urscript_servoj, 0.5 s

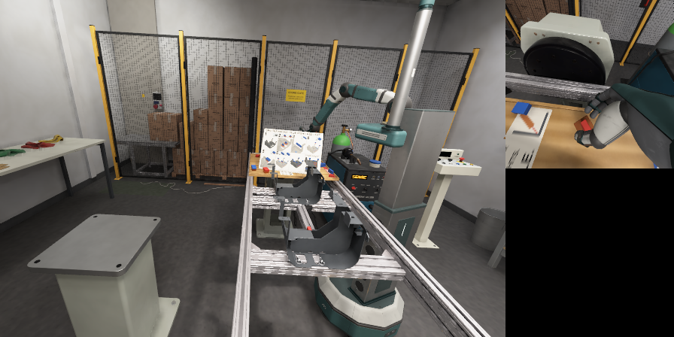R joints -12 71 76 5 63, 705 175 87, 3 55 -83, 74 -57 -36, 38, tips 15 21 124, 21 73 125, 4 73 125. Torso joints 937. Base. Camera -771 1163 517, 87 -35 -34, -35 -93 5
servoj([-0.2094, 1.2385, 1.3262, 0.0809, 1.1033])
rq_move(155)
set_thumb([0.015, 0.021, 0.124])
set_index([0.021, 0.073, 0.125])
set_middle([0.004, 0.073, 0.125])
set_torso([0.937])
set_base([0.000, 0.000, 0.0000])

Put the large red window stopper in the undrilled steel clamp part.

servoj([-0.2058, 1.3270, 1.2658, 0.0526, 1.1004])
set_thumb([0.015, 0.020, 0.124])
set_base([0.000, 0.000, 0.0002])
